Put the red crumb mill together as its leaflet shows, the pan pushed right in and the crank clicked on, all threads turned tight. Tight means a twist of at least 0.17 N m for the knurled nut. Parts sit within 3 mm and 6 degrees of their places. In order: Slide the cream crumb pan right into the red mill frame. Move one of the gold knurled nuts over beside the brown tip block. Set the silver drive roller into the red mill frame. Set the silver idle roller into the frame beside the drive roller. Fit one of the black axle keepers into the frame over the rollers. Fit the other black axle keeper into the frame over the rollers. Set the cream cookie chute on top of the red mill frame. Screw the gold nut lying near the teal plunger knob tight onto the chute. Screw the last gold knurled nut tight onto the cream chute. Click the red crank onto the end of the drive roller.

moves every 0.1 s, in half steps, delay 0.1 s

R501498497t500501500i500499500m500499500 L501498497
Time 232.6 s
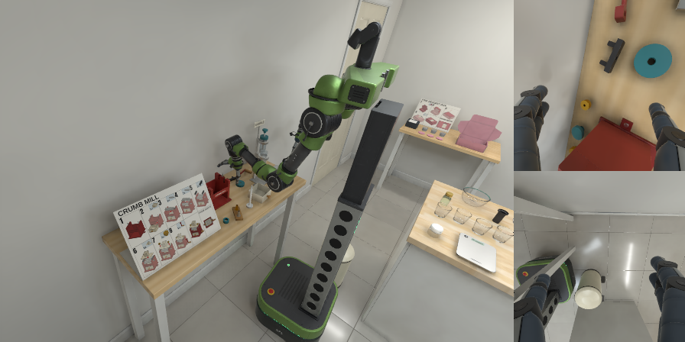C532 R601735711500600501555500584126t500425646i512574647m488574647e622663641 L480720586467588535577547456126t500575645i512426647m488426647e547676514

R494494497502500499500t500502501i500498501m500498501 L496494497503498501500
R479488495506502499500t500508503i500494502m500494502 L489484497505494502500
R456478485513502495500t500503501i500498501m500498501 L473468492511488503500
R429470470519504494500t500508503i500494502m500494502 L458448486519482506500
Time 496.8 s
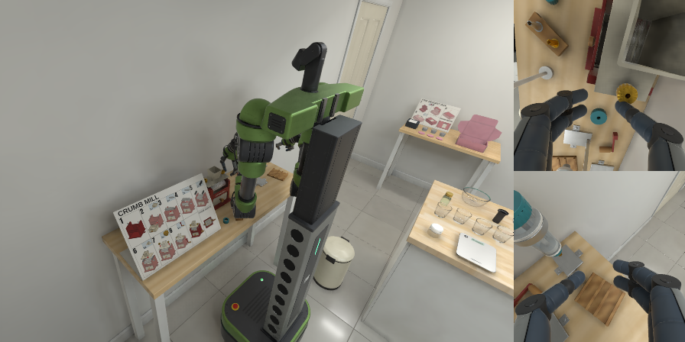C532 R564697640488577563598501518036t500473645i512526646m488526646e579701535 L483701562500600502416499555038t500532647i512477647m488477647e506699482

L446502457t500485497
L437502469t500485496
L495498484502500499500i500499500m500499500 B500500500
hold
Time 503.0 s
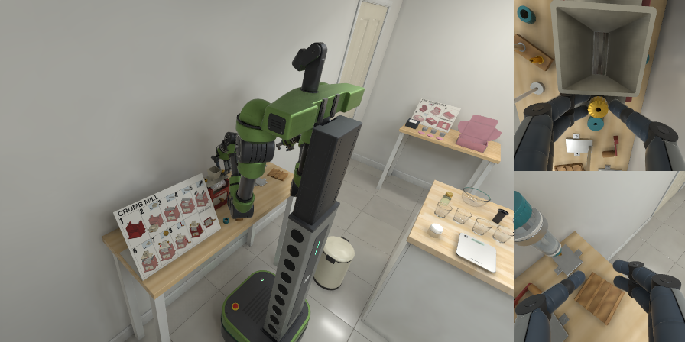C532 R564697640488577563598501517036t500473645i512526646m488526646e579701536 L472703563500600500417500555025t500521645i512479646m488479646e503698485

L502498499501426502500t500501501
L502498499501458502500
hold
L500498497500496500500t500498500i500501500m500501500
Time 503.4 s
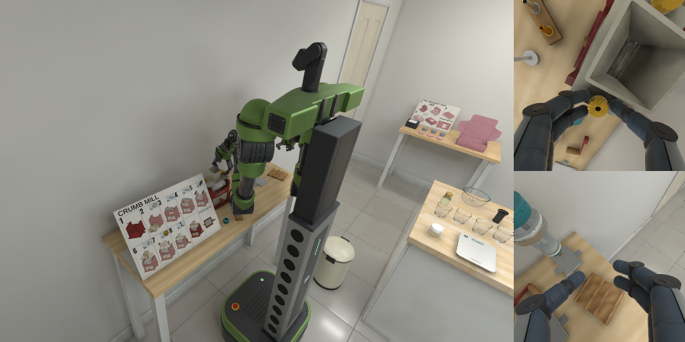C532 R564697640488577563598501517036t500473645i512526646m488526646e579701536 L472703563500600501403499525027t500522646i512479646m488479646e504697489

Lt500495500i500504500m500504500
L500498497t500495500
Lt500495500i500504500m500504500
Lt500499500i500504501m500504501
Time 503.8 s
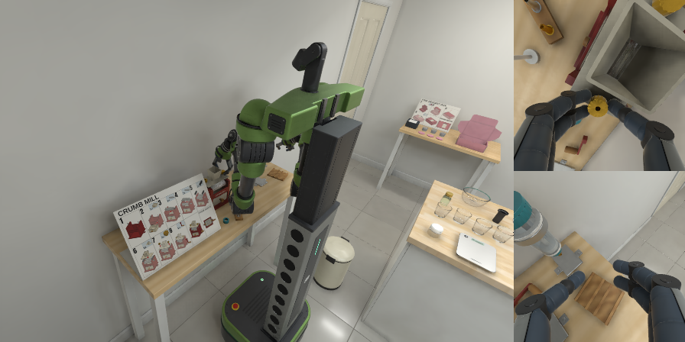C532 R564697640488577563598501517036t500473645i512526646m488526646e579701536 L472703563500600500403500525019t500518646i512482646m488482646e503697489

Lt500497499i500501500m500501500
Lt500485493i500510496m500510496
Lt500475488i500517492m500517492
hold
L502498496500524500500m500517493
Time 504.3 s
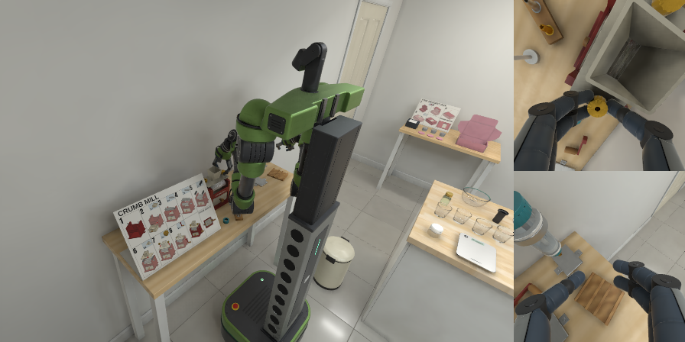C532 R564697640488577563598501517036t500473645i512526646m488526646e579701536 L472703563500600500403500525015t500516645i512485646m488484646e503697489

L502498496500558500500
L502498496500584500500t500480491i500514495m500516494
L502498496501596502500t500481491i500513495m500515494
L502498496501576502500t500491497i500506498m500507498
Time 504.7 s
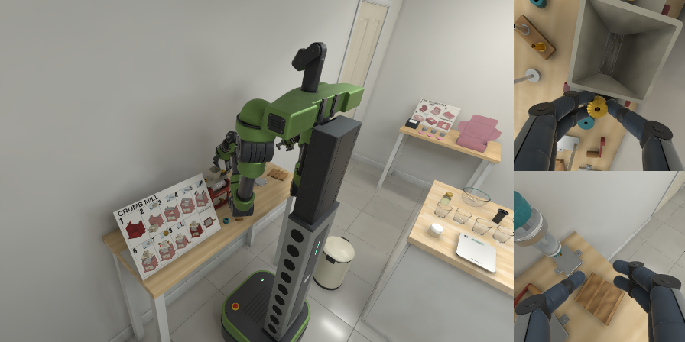C532 R564697640488577563598501517036t500473645i512526646m488526646e579701536 L472703563500600500422500562015t500516645i512485646m488484646e503698485

Lt500501500i500499500m500499500
Lt500502500i500498500m500498500
Lt500502500i500497500m500497500
L500498497502502499500i500497500m500497500
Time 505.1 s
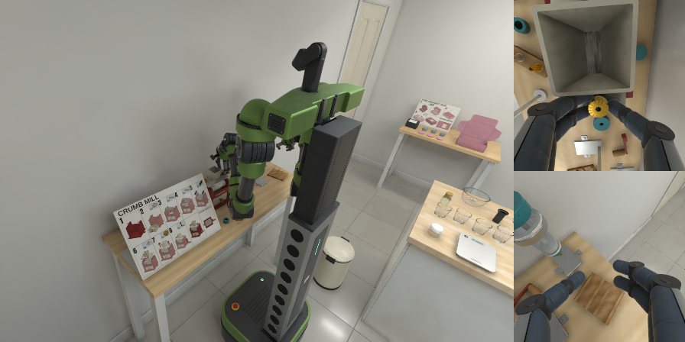C532 R564697640488577563598501517036t500473645i512526646m488526646e579701536 L472703563500600500434500575019t500519645i512483646m488482646e503698483

Lt500501499
hold
hold
L500498497500476500500
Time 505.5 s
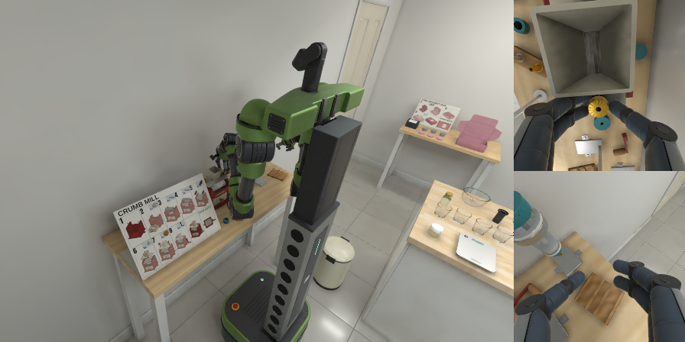C532 R564697640488577563598501517036t500473645i512526646m488526646e579701536 L472703563500600501435500576023t500520644i512481646m488480646e503698483

L500498497500442500500
L500498497500416500500
L502500499500406500500t500501501i500499500
L502500499498426501500m500499500
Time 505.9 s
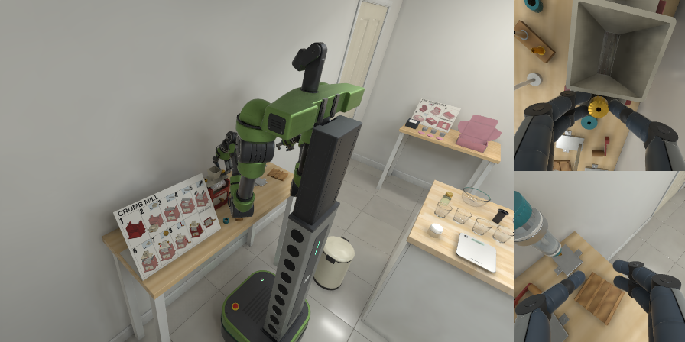C532 R564697640488577563598501517036t500473645i512526646m488526646e579701536 L472703563500600501409500542023t500521644i512481646m488480646e503697487

L502498499498458501500t500502501i500498500
hold
L500498497500496500500t500499500i500500501m500501500
Lt500496500i500504500m500504500
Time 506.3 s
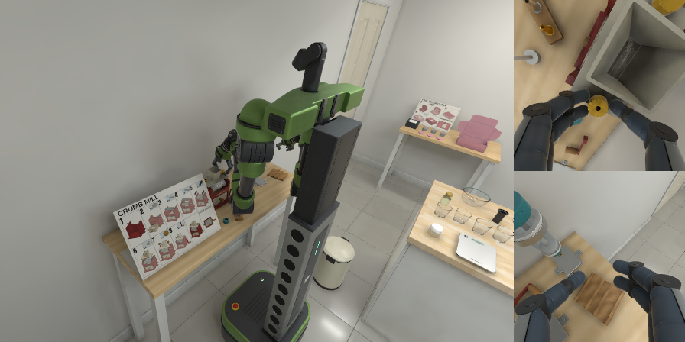C532 R564697640488577563598501517036t500473645i512526646m488526646e579701536 L472703563500600500403500525026t500522645i512479646m488479646e503697489

hold
Lt500496500i500505500m500504500
Lt500498500i500504500m500504500
Lt500492497i500505498m500505498
Lt500481491i500514494m500514494
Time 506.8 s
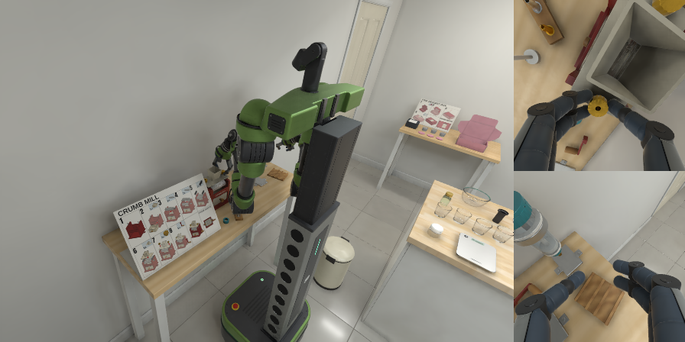C532 R564697640488577563598501517036t500473645i512526646m488526646e579701536 L472703563500600500403500525018t500519645i512483647m488483646e503697489

Lt500473485i500521490m500520491
Lt500475487i500519492m500518492
L500498497500524500500t500475487i500519492m500519492
L502496496501558502500t500474487i500520491m500520491
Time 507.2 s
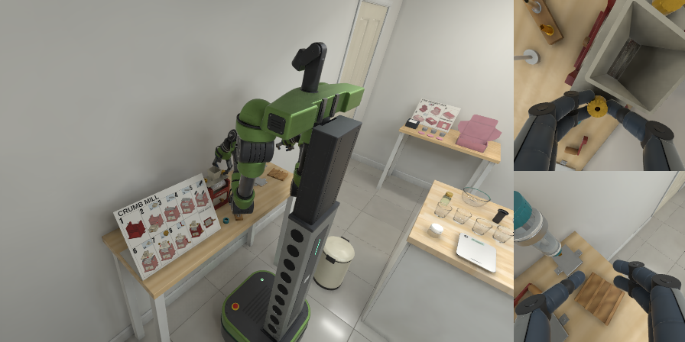C532 R564697640488577563598501517036t500473645i512526646m488526646e579701536 L472703563500600500403500525013t500515644i512485645m488485645e503697489

L502496496501584502500
L502496496501594502500
L502496496501574502500
L501496494503544500500
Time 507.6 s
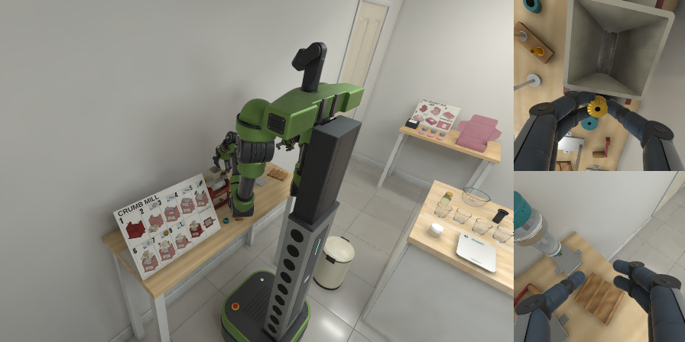C532 R564697640488577563598501517036t500473645i512526646m488526646e579701536 L472703564500600500426500567013t500516644i512486645m488486645e503698483

Lt500475487i500518492m500519492
hold
L501496494500500500500
hold
